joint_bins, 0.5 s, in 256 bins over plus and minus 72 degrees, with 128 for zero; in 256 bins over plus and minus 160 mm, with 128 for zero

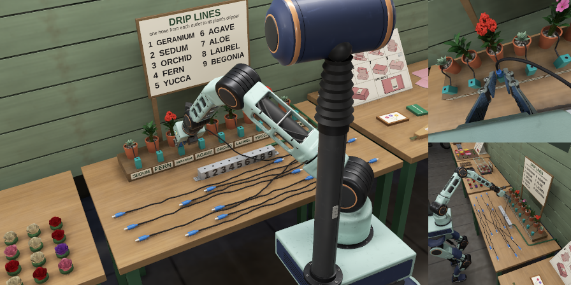R joints -39 50 -26 88 21 3 6, 748 219 107, 71 4 -70, 5 -100 -1, 21. Torso joints 329. Base. Camera -688 583 984, 81 -28 -52, -37 -93 -8

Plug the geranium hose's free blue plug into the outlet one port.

122 112 123 145 126 128 126 39 128 128 128 128
